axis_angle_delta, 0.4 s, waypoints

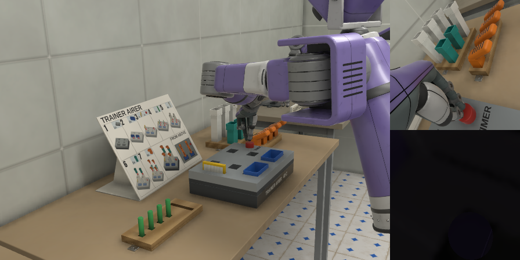R 528 -309 242, 0 0 -100, -26 97 0, 62, tips 15 8 125, 24 85 126, 6 85 126, -10 40 66. L 577 -139 126, -1 0 -100, -90 43 1, 0, tips 15 -41 124, 23 -50 125, 7 -50 125, -10 -41 62. Base. Camera -437 885 563, 77 -58 -27, -62 -79 -4

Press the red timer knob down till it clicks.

right position: 0.0 0.1 -0.1; rotation: 0.43 -0.90 0.07 0.1; gripper: 6.3; thumb: 0.0 0.0 0.0; index: 0.0 0.0 0.0; middle: 0.0 0.0 0.0; ring: 0.0 0.0 -0.1
left position: 0.0 0.0 -1.0; gripper: 0.1; thumb: 0.0 -0.3 -0.1; index: 0.0 0.2 -0.1; middle: 0.0 0.1 -0.1; ring: 0.0 -0.1 -0.2
base: 0.0 0.0 0.0
